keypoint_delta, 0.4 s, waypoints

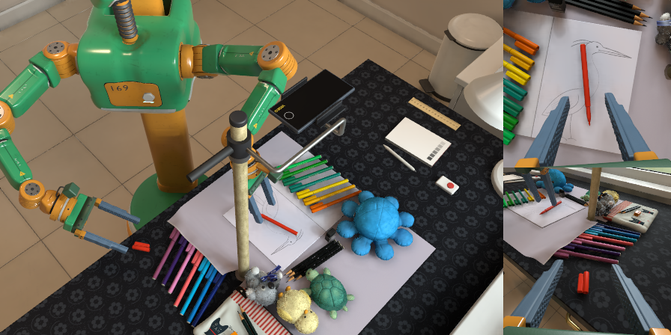R -288 1006 555, 88 42 -20, -22 0 -97, 67. L 29 1026 633, 27 95 -18, -52 -1 -85, 50. Camera 1810, 0 80 60, 100 0 0

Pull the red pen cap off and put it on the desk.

R475456505504499514499499489 L488437508487500474518499525
